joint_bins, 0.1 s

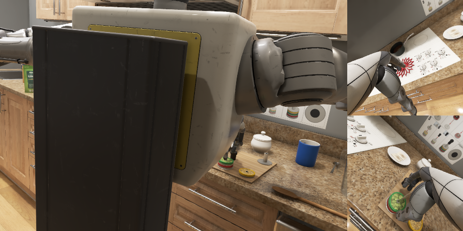R joints 75 39 -79 114 -138 85 -85, 539 -27 63, 0 1 -100, 100 0 0, 65, tips 12 10 134, 26 92 135, 7 92 135, -11 43 71. L joints -4 84 21 134 74 -79 41, 489 467 277, 0 0 -100, -100 0 0, 104, tips 9 10 133, 25 -112 135, 6 -113 135, -11 -113 131. Torso joints 813. Base. Camera -424 -264 424, 87 43 -25, 46 -88 10

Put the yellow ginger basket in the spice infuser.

134 132 133 131 137 131 126 164 128 128 128 128 128 128 128 128 128 128 128 128 128 128 128 128 128 128 128 255 128 128 128 128 128 128 128 128 128 128 128 128 128 128 128 128
